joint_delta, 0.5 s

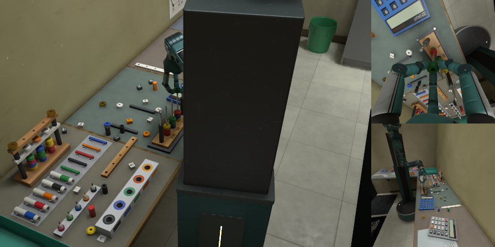R joints -38 6 100 -18 -68 -155, 417 219 178, 4 -1 -100, -97 -25 -3, 22, tips 0 -20 152, 17 10 152, -16 9 152. Torso joints 829. Base. Camera -786 0 1008, 76 12 -63, 16 -99 0

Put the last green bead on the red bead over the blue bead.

R500494407484593535485t500512495i486490492m515490492 B500500500
